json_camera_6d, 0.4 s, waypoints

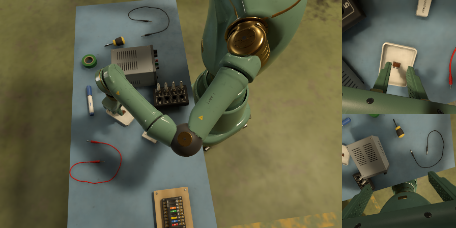R -124 -434 808, 0 40 92, -2 -92 40, 110. L -179 -20 929, 0 41 91, -57 75 -33, 30. Base. Camera 1759, 0 -40 -92
{"right": {"position": [-0.124, -0.434, 0.808], "rotation": [-1.000, 0.019, -0.004, -0.019, -0.916, 0.401], "gripper": 0.110}, "left": {"position": [-0.179, -0.020, 0.929], "rotation": [0.822, 0.518, -0.236, -0.569, 0.752, -0.333], "gripper": 0.030}, "base": [0.000, 0.000, 0.000]}

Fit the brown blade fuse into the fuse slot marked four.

{"right": {"position": [-0.124, -0.433, 0.809], "rotation": [-1.000, 0.019, -0.004, -0.019, -0.916, 0.401], "gripper": 0.110}, "left": {"position": [-0.183, -0.004, 0.976], "rotation": [0.808, 0.539, -0.240, -0.590, 0.737, -0.329], "gripper": 0.030}, "base": [0.000, 0.000, 0.000]}
